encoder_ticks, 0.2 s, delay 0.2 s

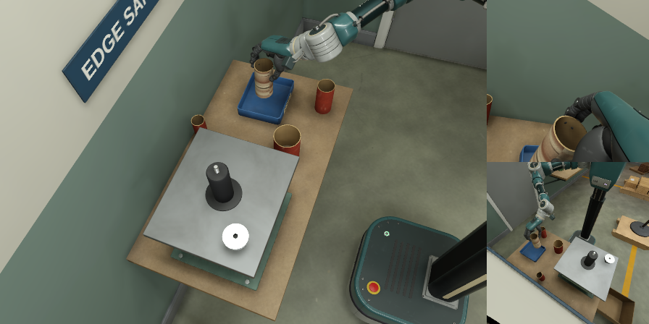R joints 70 50 -91 101 18 -60 100, 645 -189 915, 32 10 -94, 89 -38 26, 49, tips 15 13 124, 24 77 125, 6 77 125, -10 42 56, -22 42 51. Torso joints 729. Base. Camera 345 521 1758, 25 -42 -87, -92 -38 -8
2843,2623,1013,3197,2255,1363,3190,49,15,13,124,24,77,125,6,77,125,-10,42,56,-22,42,51,729,0,0,2048

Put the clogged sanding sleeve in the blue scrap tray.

2771,2621,1002,3090,2175,1404,3285,34,16,27,123,24,71,125,6,71,124,-11,43,56,-21,41,52,729,0,0,2048
